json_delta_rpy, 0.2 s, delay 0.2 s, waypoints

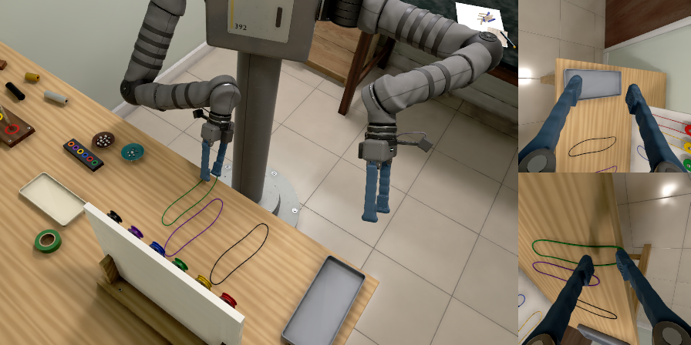R 420 -61 27, 47 -4 -88, -79 44 -43, 36. L 607 371 270, 65 17 -74, 72 -46 52, 70. Camera 1189 148 1093, -60 -5 -80, -18 98 8

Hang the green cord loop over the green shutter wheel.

{"right": {"position": {"x": -15.7, "y": 2.1, "z": -5.0}, "rotation": {"roll": 0.0, "pitch": 0.2, "yaw": -0.1}}, "left": {"position": {"x": 0.0, "y": -0.3, "z": 0.0}}}
